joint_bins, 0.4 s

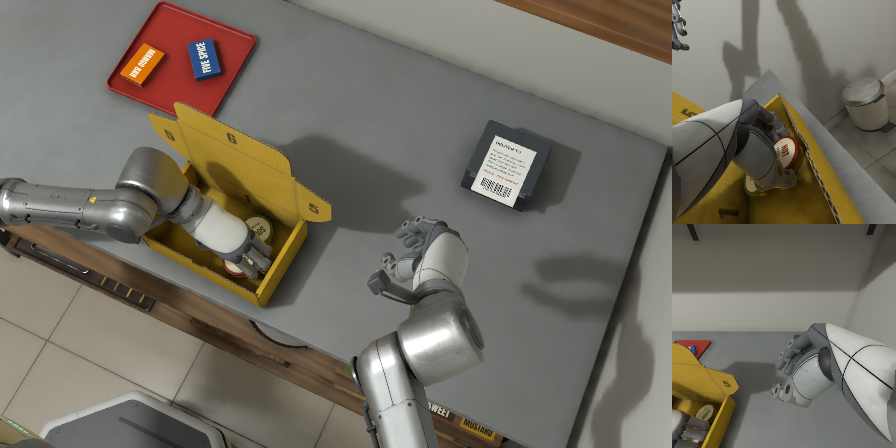R joints 63 111 -75 132 72 -23 81, 552 -394 276, 14 56 -82, 97 -25 -1, 22, tips 15 32 134, 25 70 136, 6 70 135, -11 70 131. L joints 44 19 -56 107 59 -65 -18, 505 -134 26, 4 -13 -99, 8 99 -12, 51, tips 13 -18 134, 25 -84 136, 7 -86 135, -11 -79 131. Torso joints 747. Base. Camera 202 -469 1253, 33 16 -93, 42 -91 -1

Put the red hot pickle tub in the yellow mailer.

128 128 128 128 128 128 128 54 128 128 128 128 128 128 128 128 128 128 128 128 128 128 128 128 128 128 128 89 128 128 128 128 128 128 128 128 128 128 128 128 128 128 128 128
